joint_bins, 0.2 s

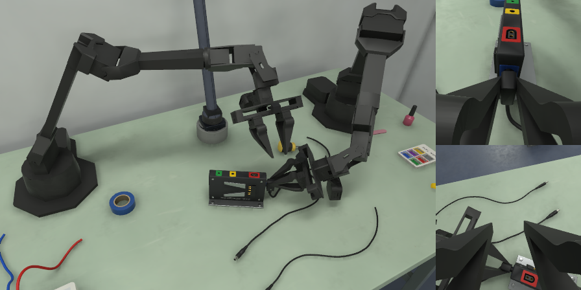R joints 73 32 57 -39 79 -100, 344 19 202, 65 1 -76, -4 -100 -6, 29. L joints 39 28 102 73 61 59, 315 47 68, -36 -78 -52, -91 41 1, 13. Camera 778 -288 646, -71 28 -64, 36 93 1

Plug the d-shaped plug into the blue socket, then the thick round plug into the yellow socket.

128 128 128 128 128 128 112 129 128 128 129 127 129 11
